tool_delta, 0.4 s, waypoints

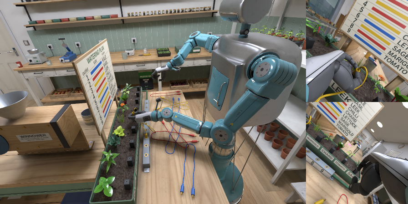R -1 477 1050, -36 93 -1, -93 -36 -3, 12, tips 17 28 106, 18 66 108, 6 44 74. L -160 526 705, -68 21 70, 72 -1 70, 0, tips 16 -38 105, 19 -59 110, 7 -46 62. Base. Camera 652, -4 54 84, 100 7 0

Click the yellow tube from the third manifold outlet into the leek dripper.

R500501500500500500501t500499501i500500500m500500500 L501505498500502500501t505478485i505527479m500500500 B500500500
